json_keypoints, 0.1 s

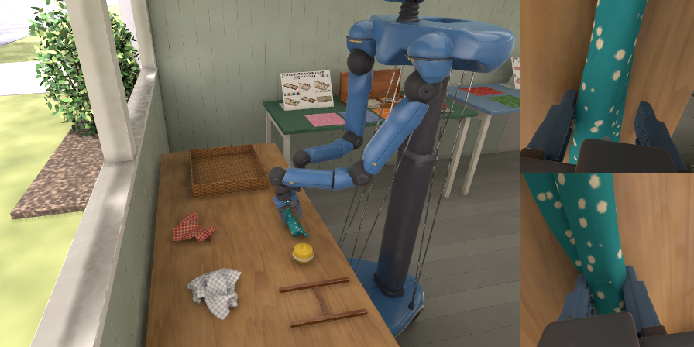R 450 -102 36, 35 0 -94, 94 -2 35, 32. L 447 33 36, -30 0 -95, -95 2 30, 60. Base. Camera 843 1220 929, -19 -86 -48, -97 22 -2
{"right": {"points": [408.2, -101.6, 149.0, 425.7, -101.6, 27.5, 474.0, -102.4, 45.4]}, "left": {"points": [483.4, 33.2, 150.0, 409.1, 34.3, 47.7, 485.4, 32.7, 23.6]}, "base": [0.0, 0.0, 0.000]}

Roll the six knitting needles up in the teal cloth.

{"right": {"points": [422.8, -101.2, 155.1, 424.0, -101.1, 32.8, 470.5, -101.9, 42.5]}, "left": {"points": [468.9, 33.7, 151.6, 407.6, 34.7, 41.0, 486.2, 33.0, 26.3]}, "base": [-0.1, 0.1, 0.000]}
